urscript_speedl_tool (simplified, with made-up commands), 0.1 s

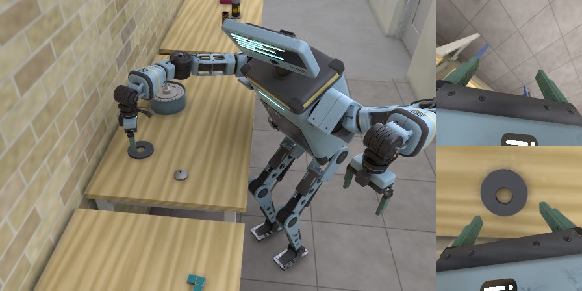R -352 1001 1232, 0 100 0, 14 0 -99, 110. L 412 825 744, 0 100 0, 54 0 -84, 110. Base. Camera 1081, 0 65 76, 100 0 0

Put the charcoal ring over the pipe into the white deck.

right: speedl(in_tool([-0.020, -0.039, 0.087, 0.00, 0.02, 0.28]), a=5)
right: rq_move(0)
left: speedl(in_tool([0.000, 0.000, 0.000, 0.00, 0.00, 0.00]), a=5)
left: rq_move(0)
set_base([0.000, 0.000, 0.00])
